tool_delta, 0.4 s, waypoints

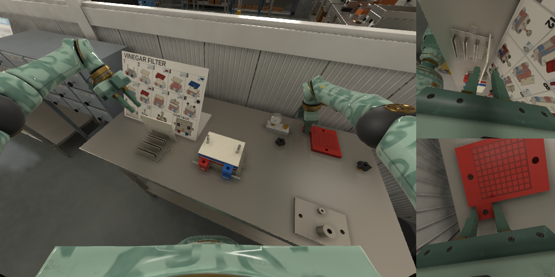R 473 495 448, 32 94 -12, -35 0 -94, 31. L -292 356 437, 50 85 -19, 38 -1 93, 26. Base. Head 0 52. Camera 511, 0 79 61, 100 0 0

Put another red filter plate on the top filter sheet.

R502501492500500500469 L500500500 B500500500
